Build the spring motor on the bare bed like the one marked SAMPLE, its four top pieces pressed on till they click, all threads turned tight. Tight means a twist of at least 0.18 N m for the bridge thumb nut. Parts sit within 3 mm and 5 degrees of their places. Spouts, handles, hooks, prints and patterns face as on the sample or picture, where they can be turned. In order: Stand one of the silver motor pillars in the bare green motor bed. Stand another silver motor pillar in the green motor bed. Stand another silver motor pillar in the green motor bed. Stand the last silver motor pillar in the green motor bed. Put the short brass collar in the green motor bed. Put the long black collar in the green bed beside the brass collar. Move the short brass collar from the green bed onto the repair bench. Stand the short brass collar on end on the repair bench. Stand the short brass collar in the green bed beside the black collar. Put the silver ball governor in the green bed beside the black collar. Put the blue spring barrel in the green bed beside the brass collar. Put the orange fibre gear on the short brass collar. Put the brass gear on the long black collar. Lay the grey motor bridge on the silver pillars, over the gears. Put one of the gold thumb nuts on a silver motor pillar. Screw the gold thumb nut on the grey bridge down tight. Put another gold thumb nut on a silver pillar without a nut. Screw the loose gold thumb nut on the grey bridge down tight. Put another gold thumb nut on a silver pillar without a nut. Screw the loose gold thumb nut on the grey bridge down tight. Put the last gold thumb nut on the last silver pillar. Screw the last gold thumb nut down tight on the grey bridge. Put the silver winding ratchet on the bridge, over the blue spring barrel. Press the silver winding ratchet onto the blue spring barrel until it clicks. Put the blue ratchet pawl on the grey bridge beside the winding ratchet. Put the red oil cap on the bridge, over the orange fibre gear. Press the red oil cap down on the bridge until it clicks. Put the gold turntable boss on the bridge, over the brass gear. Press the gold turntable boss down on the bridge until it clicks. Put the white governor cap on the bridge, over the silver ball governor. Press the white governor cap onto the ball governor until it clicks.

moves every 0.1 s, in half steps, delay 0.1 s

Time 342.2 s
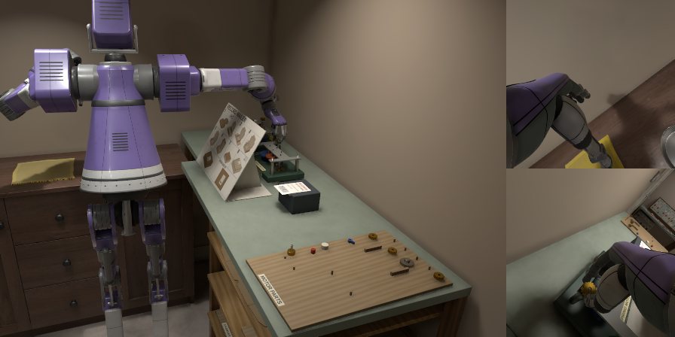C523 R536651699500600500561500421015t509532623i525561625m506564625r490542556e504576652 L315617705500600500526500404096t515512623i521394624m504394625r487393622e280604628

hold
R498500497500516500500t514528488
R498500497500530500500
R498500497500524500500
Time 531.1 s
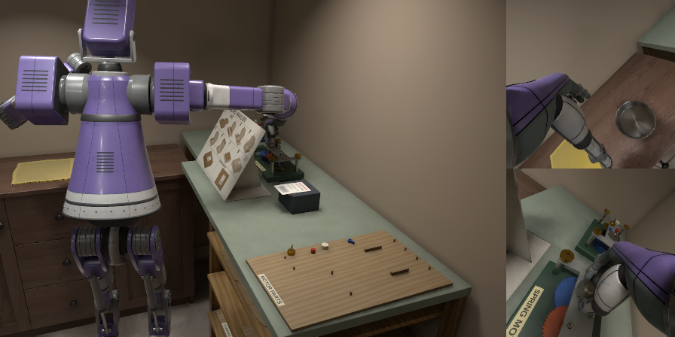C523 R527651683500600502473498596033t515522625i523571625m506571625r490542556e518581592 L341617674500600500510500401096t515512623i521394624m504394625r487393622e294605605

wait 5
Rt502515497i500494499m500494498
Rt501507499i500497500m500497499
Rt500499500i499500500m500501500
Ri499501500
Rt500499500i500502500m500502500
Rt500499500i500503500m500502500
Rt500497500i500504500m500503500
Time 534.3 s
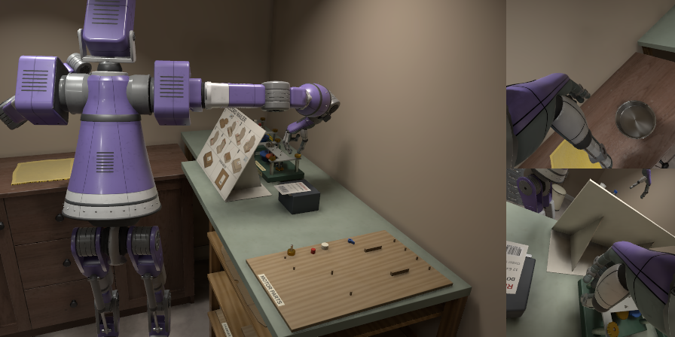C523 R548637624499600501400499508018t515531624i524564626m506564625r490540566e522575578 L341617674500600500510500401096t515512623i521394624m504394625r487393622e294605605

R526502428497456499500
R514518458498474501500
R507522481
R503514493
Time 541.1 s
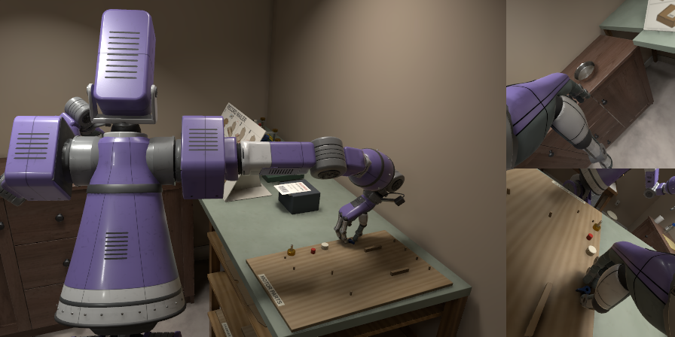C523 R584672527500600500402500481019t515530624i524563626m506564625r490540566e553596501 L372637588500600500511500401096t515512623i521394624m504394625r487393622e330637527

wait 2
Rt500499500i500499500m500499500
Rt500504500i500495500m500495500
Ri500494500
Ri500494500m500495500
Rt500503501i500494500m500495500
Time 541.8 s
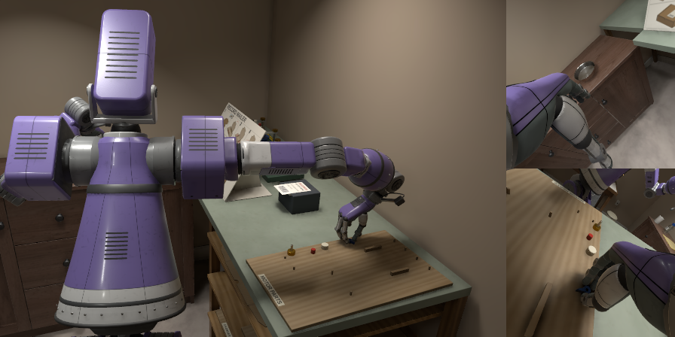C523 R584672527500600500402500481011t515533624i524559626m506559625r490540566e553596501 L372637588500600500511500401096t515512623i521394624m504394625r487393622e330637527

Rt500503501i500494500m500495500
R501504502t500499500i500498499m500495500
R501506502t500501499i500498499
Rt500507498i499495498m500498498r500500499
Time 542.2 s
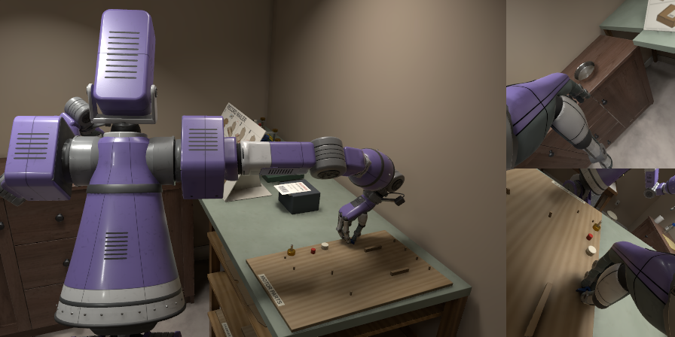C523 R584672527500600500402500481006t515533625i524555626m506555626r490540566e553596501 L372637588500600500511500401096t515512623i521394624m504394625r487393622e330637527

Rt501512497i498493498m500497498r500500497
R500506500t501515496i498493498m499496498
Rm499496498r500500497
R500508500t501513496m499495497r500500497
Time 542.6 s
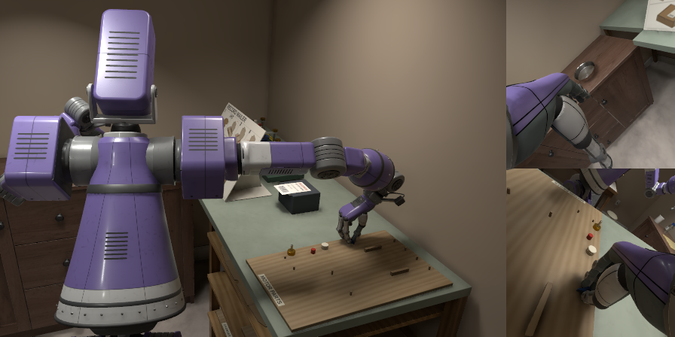C523 R584672527500600500402500481004t515535624i524554626m506554625r490540564e553596501 L372637588500600500511500401096t515512623i521394624m504394625r487393622e331637527

hold
Rr500500497
hold
Rm500496498r500501497
hold
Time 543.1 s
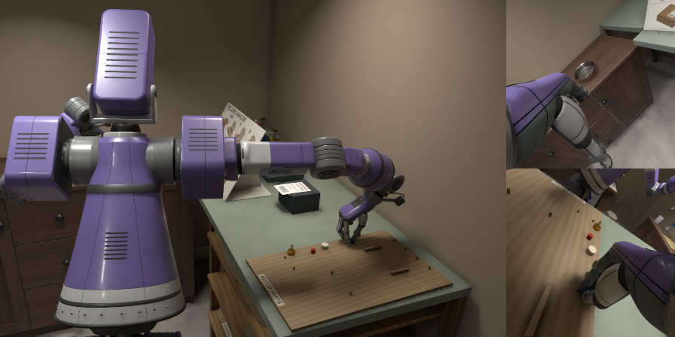C523 R584672527500600500402500481004t515535624i524554626m506554625r490540560e553596501 L371637588500600500511500401096t515512623i521394624m504394625r487393622e330637527

R500506500
Rr500501498
hold
R499500503 L500492500
R499486503i499493497r500501499e501486502 L500476500e506484499
R499466503503500501500e499468498 L500456500503500501500e511466495
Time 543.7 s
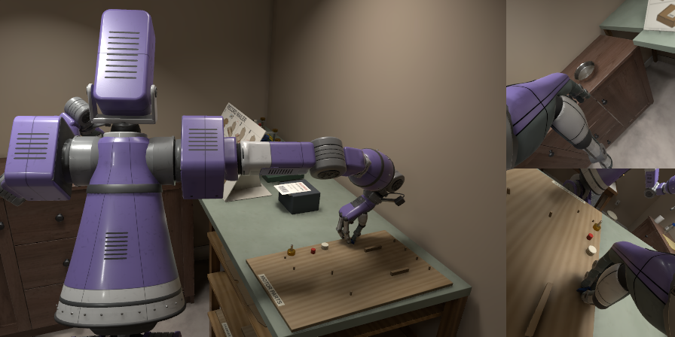C523 R584672527500600500402500481004t515535624i524554626m506554625r490542556e553596501 L372637588500600500511500401096t515512623i521394624m504394625r487393622e330637527

R501448502e500454493 L500440500e512452493
R500446500503500501500e502454492 L500440500e512448493
R500444500e501456490 L502440499502500499500e511444491
R500454500e500464493 L502454499e508452483
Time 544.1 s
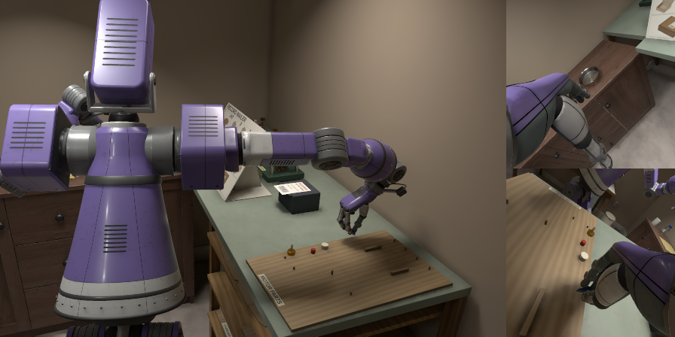C523 R584663528500600502402500481003t514535624i525554625m506555625r490543556e553588500 L372625588500600501511501401096t515512623i521394624m504394625r487393622e333628527

R500460500e500470493 L500462500e509456480
R501464497497500499500e499476494 L498468501498500501500e512456478
R500476496e495492496 Le513466471
R500492496496500500500e494506499 L501506502496500500500
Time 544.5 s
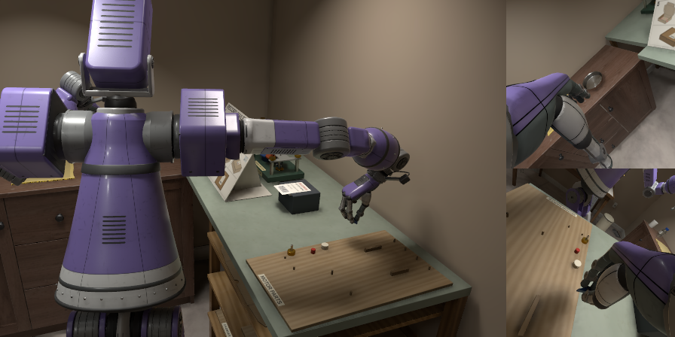C523 R584653528500600502402500481003t514535624i525554625m506555625r490543556e553581498 L372616588500600501511501401096t515512623i521394624m504394625r487393622e335618523

R501502497e497508502
Re498506504
hold
hold
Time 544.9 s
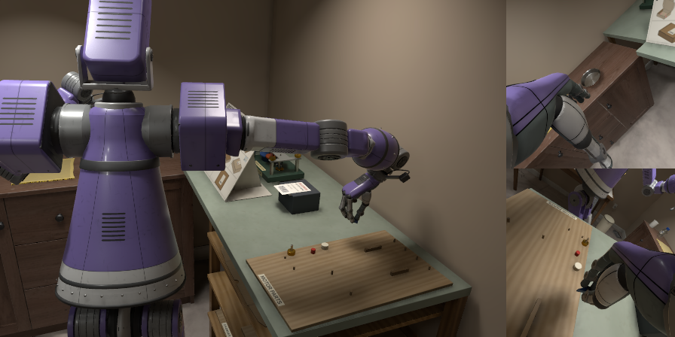C523 R584653527499600499402499481003t514535624i525554625m506555625r490543556e552582499 L372618588500600498511498401096t515512623i521394624m504394625r487393622e336617521

hold
hold
R500498504500504500500t503512496i497493498
R502498511500508500500
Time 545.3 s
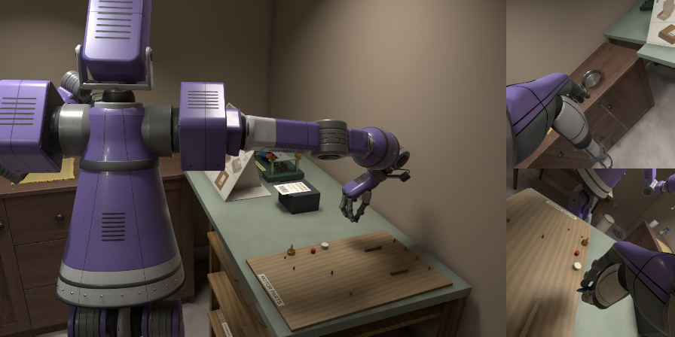C523 R584653527499600500402499481003t514535624i525554625m506555625r490543556e552582498 L372617589500600499511499401096t515512623i521394624m504394625r487393622e336616521

R503500517500512500500
R502500522500514500500
R504498526500518500500 L500500500
R504496530502524499500
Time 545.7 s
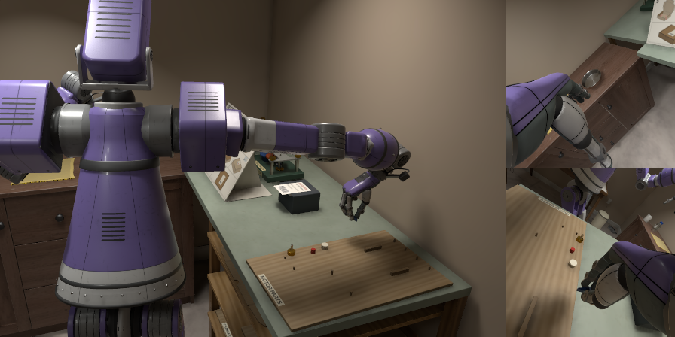C523 R585653530499600499401499488004t515536624i524555626m506555625r490543556e551585501 L372617588500600499511499401096t515512623i521394624m504394625r487393622e336616521

R504496533502526499500
R505494532499528498500e481512549
R502492541500534500500e475512562
R503486555502546499500e485500537
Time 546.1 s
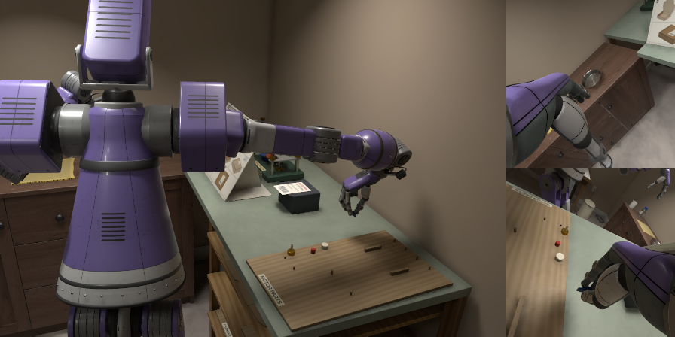C523 R586652536500600500400500506004t515536624i524555626m506555625r490543556e548588508 L372617588500600499511499401096t515512623i521394624m504394625r487393622e336616521

R504488552500548500500e506486487
R506486544500546500500e523472453
R502488541500548500500e527462444
R498484550502552499500e524458443
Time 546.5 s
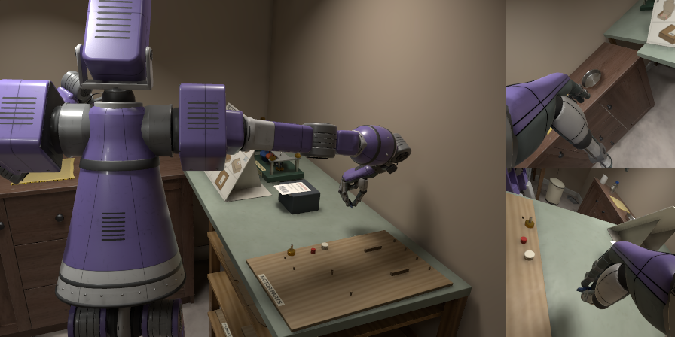C523 R586649546500600499407500537004t515536624i524555626m506555625r490543556e548586509 L372617589500600499511499401096t515512623i521394624m504394625r487393622e336616521

R495482553502556499500t501511496i498491496e520456445
R493484549500556500500 Le503506501
R493478546503554501500
R493482542503550501500e508474463
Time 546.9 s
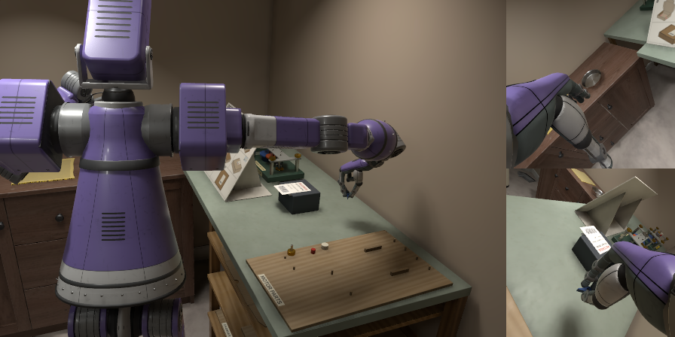C523 R586647555500600499424501565004t515535624i524554626m506555625r490543556e552578498 L372617588500600499511499401096t515512623i521394624m504394625r487393622e336616520

R495480538502544499500e506484464 Le502500503
R493486530502534499500e504492472
R492488526502526499500e505494481 L500498500
R496492517500520500500e503496489
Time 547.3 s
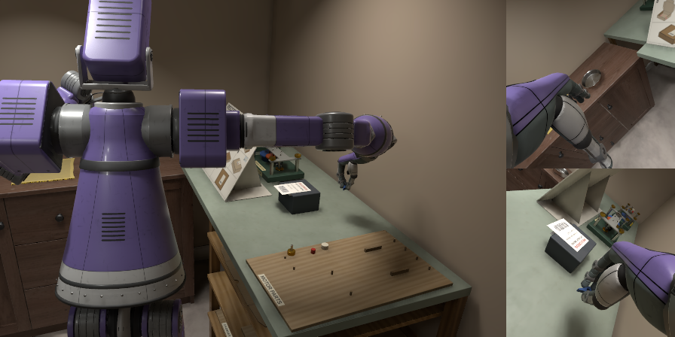C523 R584643564500600500451500587004t515535624i524554625m506554625r490543556e554575492 L372617588500600500511500401096t515512623i521394624m504394625r487393622e337617521

R497494514501514502500e502500492
Re502500496
R499498503
hold
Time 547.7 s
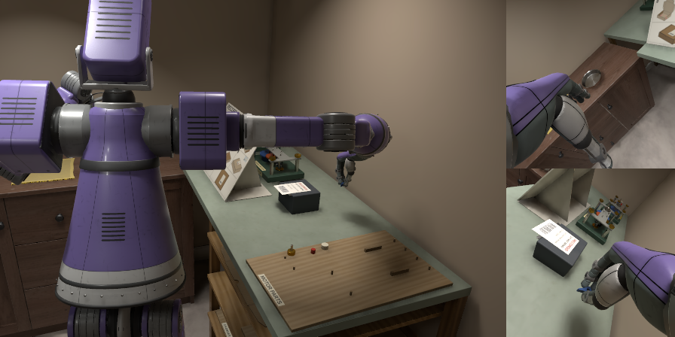C523 R583642567499600500461500592004t515535624i524554625m506554625r490543556e554574490 L372617588500600499511499401096t515512623i521394624m504394625r487393622e337617521

hold
hold
B502500500
B508502502
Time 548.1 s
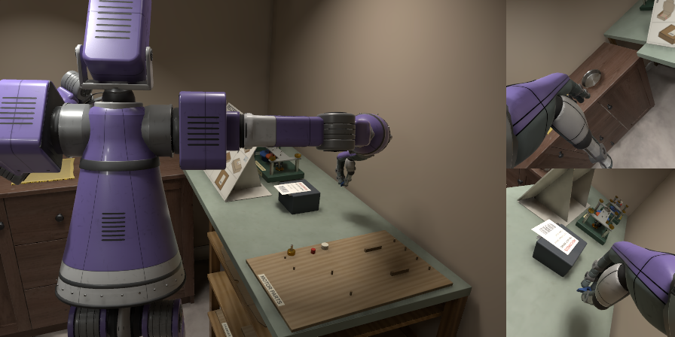C523 R583642567500600500461500592004t515535624i524554625m506554625r490543556e554574490 L372617588500600499511499401096t515512623i521394624m504394625r487393622e337617521

B518504504
B529506507
R497500507499500498500 B540508508
B549510510
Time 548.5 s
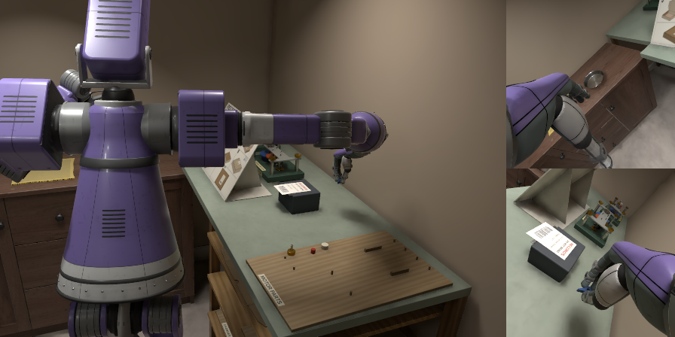C523 R581641574499600500460499592004t515535624i524554625m506554625r490543556e552574497 L369617593500600500512500401096t515512623i521394624m504394625r487393622e334617526

B556511512
B560512513
B566514515
B570515515
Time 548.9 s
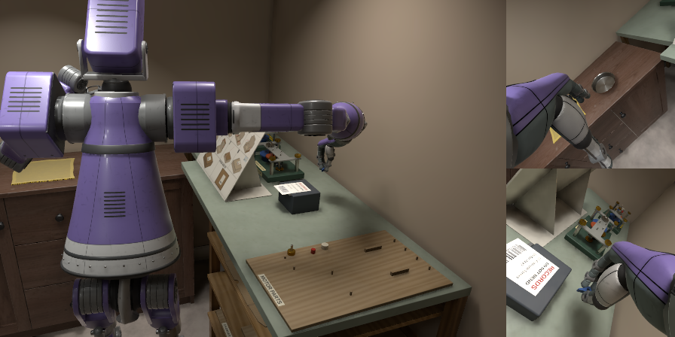C523 R570642600500600500457500590004t515535624i524554625m506554625r490543556e544574522 L358617613500600500515500401096t515512623i521394624m504394625r487393622e326617544

B571515516
B570514515
B567514515
B565513514
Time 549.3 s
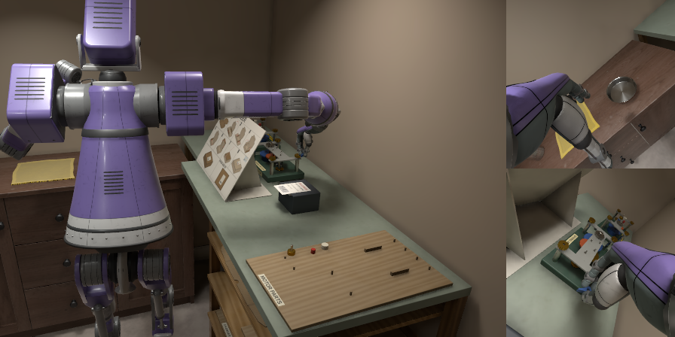C523 R555642635500600500453500588004t515535624i524554625m506554625r490543556e532574555 L342617638500600499520499402096t515512623i521394624m504394625r487393622e313617567

B559512513
B554511511
B545509510
B536507508
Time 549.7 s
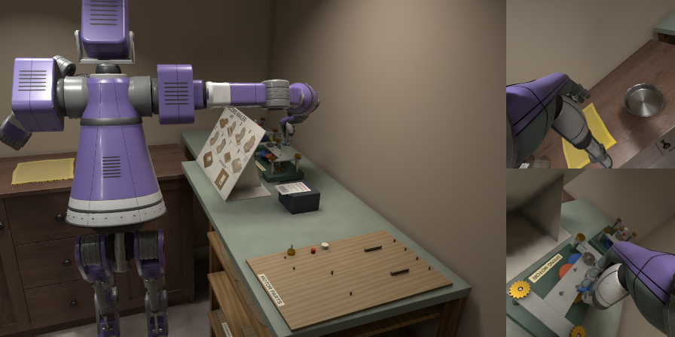C523 R540642664500600500450500586004t515535624i524554625m506554625r490543556e521574583 L327617659500600499523499403096t515512623i521394624m504394625r487393622e302617587

B525505506
B516504503
hold
R501500497
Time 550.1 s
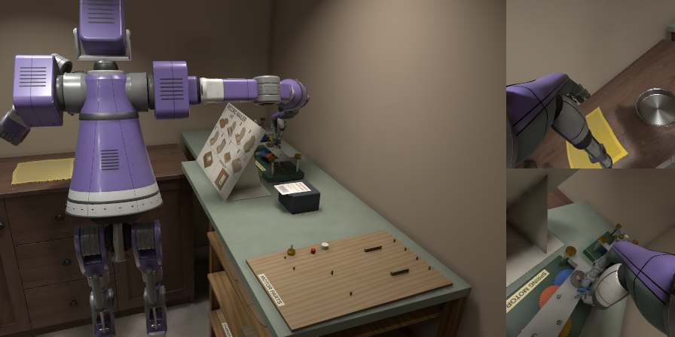C523 R534642677500600500448500585004t515535624i524554625m506554625r490543556e515574596 L321617668500600499525499403096t515512623i521394624m504394625r487393622e296617596

hold
hold
hold
hold
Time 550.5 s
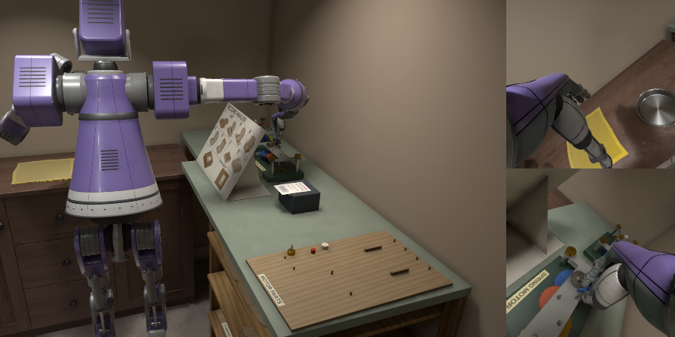C523 R534642676500600500448500585004t515535624i524554625m506554625r490543556e515574596 L321617668500600500525500403096t515512623i521394624m504394625r487393622e296617596

hold
hold
hold
hold
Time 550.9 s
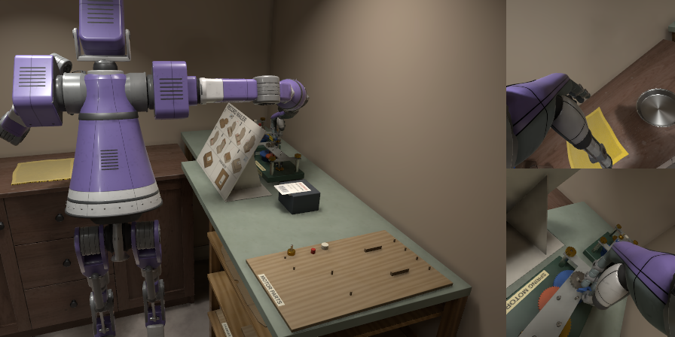C523 R533642677500600500448500585004t515535624i524554625m506554625r490543556e515574596 L321617668500600499525499403096t515512623i521394624m504394625r487393622e296617596

R500500500500508500500
R500500500500518500500
R501500497500534500500
R499502498500546500500
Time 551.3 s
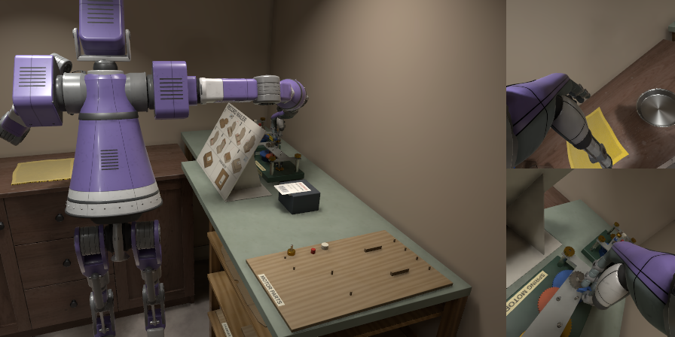C523 R533642677500600500453500588004t515535624i524554625m506554625r490543556e515573595 L320617668500600499525499403096t515512623i521394624m504394625r487393622e296617596

R500500500501556502500
R500500500501560502500
R502502499501562502500
R499502498500564500500
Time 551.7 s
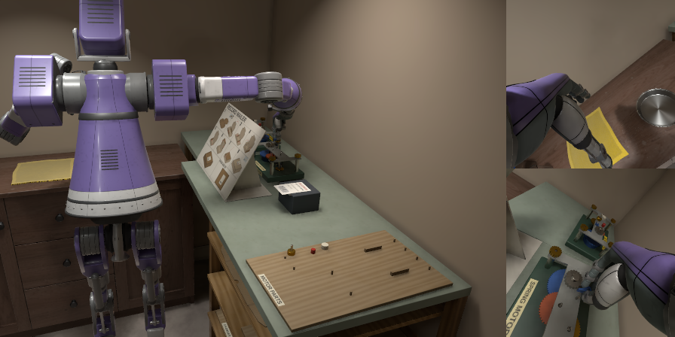C523 R534642677500600500488500599004t515535624i524554625m506554625r490543556e516569588 L320617668500600499525499403096t515512623i521394624m504394625r487393622e296617596

R497502499501562502500
R498502501501558502500
R500502500501560502500
R500502500501562502500
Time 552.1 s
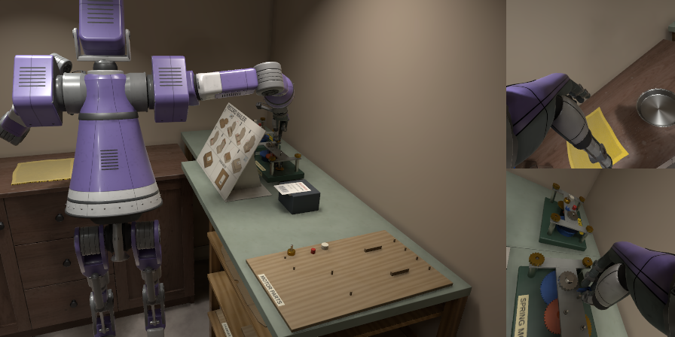C523 R533643676499600500530500595004t515535624i524554625m506554625r490543556e516562587 L320617668500600499525499403096t515512623i521394624m504394625r487393622e296617596

R503502501502560499500
R503502501502558499500
R501510502502544499500
R500522500501526502500
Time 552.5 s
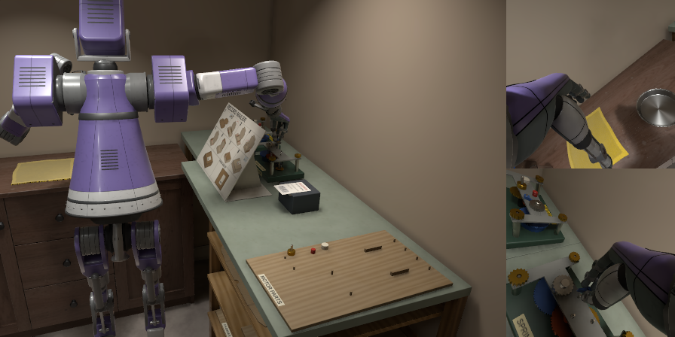C523 R533643676499600501566500575004t515535624i524554625m506554625r490543556e515562589 L320617668500600499525499403096t515512623i521394624m504394625r487393622e296617596

R500524500
R502514499
R502506499499500498500
hold
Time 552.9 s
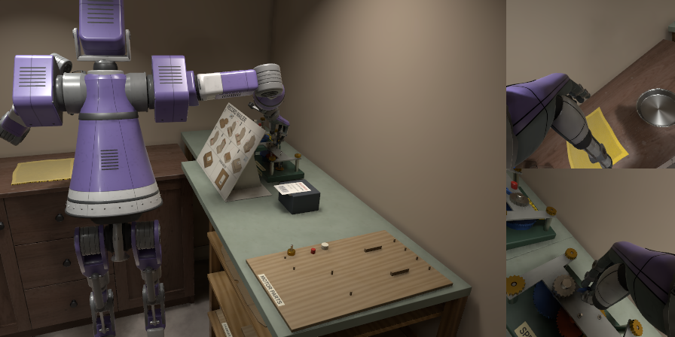C523 R533647676499600502574500567004t515535624i524554625m506554625r490543556e515565591 L321617668500600499525499403096t515512623i521394624m504394625r487393622e296617596

hold
hold
R498500501501500502500
R499500498
R499502498503500501500
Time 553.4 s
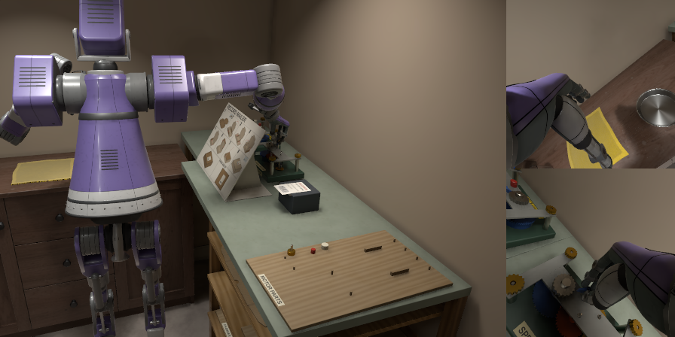C523 R534647676500600501574500567004t515535624i524554625m506554625r490543556e515565592 L320617668500600499525499403096t515512623i521394624m504394625r487393622e296617596

R499508498503500501500
R500510500
R500512500
R500512500
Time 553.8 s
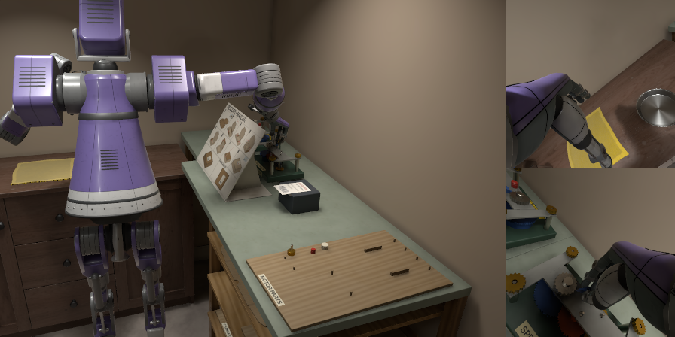C523 R533648676499600503574499567004t515535624i524554625m506554625r490543556e515565591 L320617668500600499525499403096t515512623i521394624m504394625r487393622e296617596

R500514500
R500498500
hold
hold
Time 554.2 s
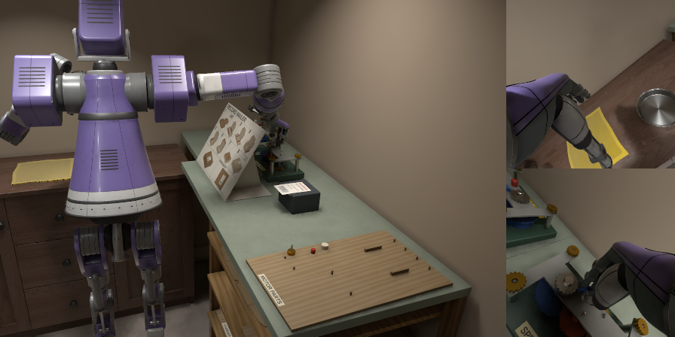C523 R533649676499600503574499567004t515535624i524553625m506554624r490543556e515565592 L320617668500600499525499403096t515512623i521394624m504394625r487393622e296617596

hold
hold
hold
hold
Rt501512497m500496499
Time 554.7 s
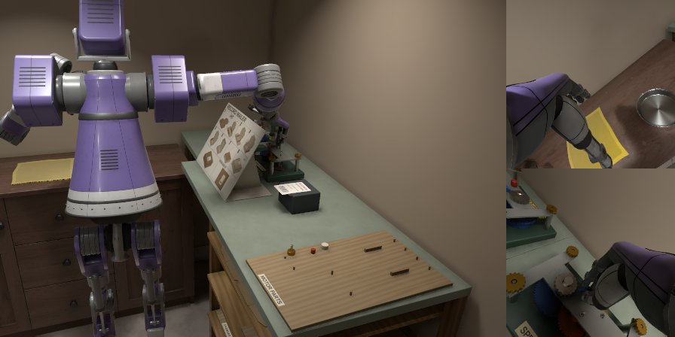C523 R533649676499600503574499567004t515535624i524553625m506554624r490543556e515565592 L320617668500600499525499403096t515512623i521394624m504394625r487393622e296617596

R501502497
R501508497
R500512500
R500500500
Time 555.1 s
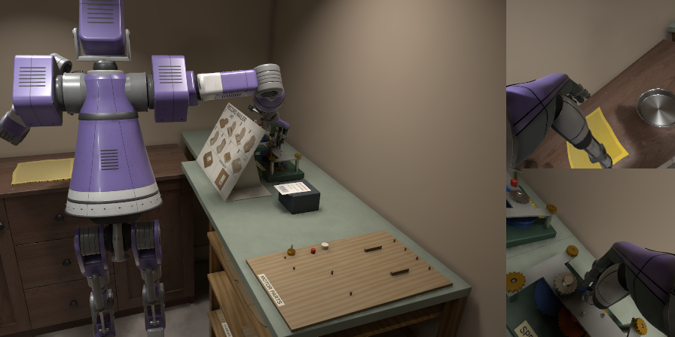C523 R533649676499600503574499567004t514535624i524553625m506554625r490543556e515565592 L320617668500600500525500403096t515512623i521394624m504394625r487393622e296617596

hold
hold
hold
hold
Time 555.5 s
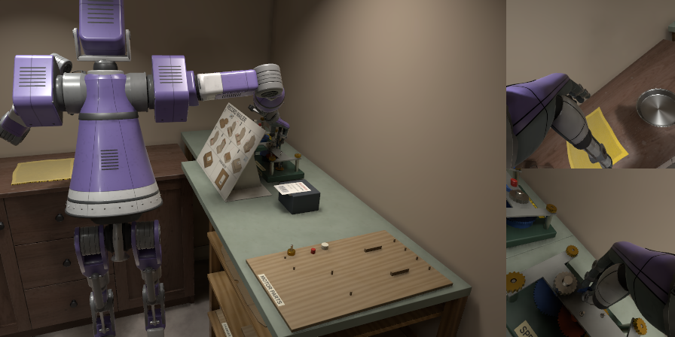C523 R533649676499600503574499567004t514535624i524553625m506554625r490543556e515565592 L320617668500600499525499403096t515512623i521394624m504394625r487393622e296617596

hold
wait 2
R501500502
R502502503
hold
